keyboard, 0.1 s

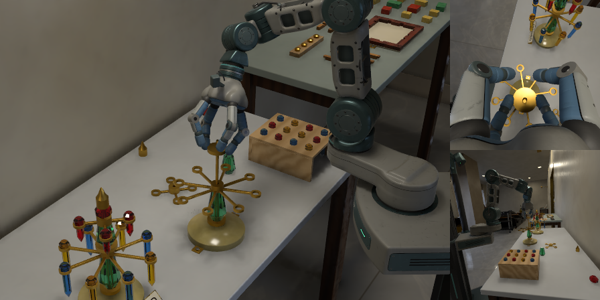R -10 859 1398, -22 80 -55, -45 42 79, 58, tips 0 -36 155, 32 0 154, 0 41 157, -42 0 157. Base. Camera 1142, 1 53 85, 100 -2 0

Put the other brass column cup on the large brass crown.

> f18 x15
